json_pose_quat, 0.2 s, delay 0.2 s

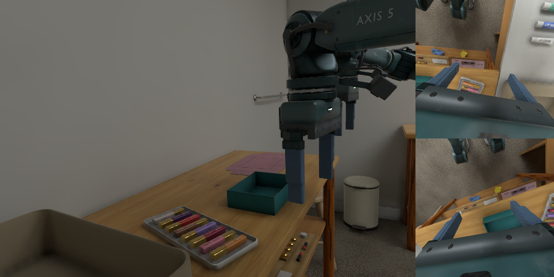R 416 -10 1001, 0 0 -100, 0 100 0, 110. L 355 395 976, 0 0 -100, 0 100 0, 110. Base. Camera 210 793 1113, 65 -75 -15, -76 -65 -7
{"right": {"position": [0.416, -0.010, 1.001], "rotation": [0.000, 0.000, -1.000, 0.000], "gripper": 0.110}, "left": {"position": [0.355, 0.395, 0.976], "rotation": [0.000, 0.000, 1.000, 0.000], "gripper": 0.110}, "base": [0.000, 0.000, 0.000]}

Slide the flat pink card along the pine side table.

{"left": {"position": [0.355, 0.394, 0.977]}, "base": [0.016, -0.026, 0.013]}
